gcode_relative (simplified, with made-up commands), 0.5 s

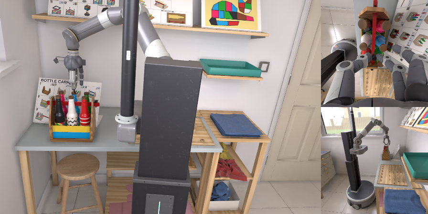R 432 521 325, 3 2 -100, 99 14 3, 9, tips 0 -19 176, 30 57 178, 0 13 179, -30 57 178. Base. Camera -971 51 814, 92 -2 -38, 1 -100 9

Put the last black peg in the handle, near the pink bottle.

G91 G1 X-15.2 Y114.5 Z-4.0 A0.2 B-0.7 C-0.1 S0.0
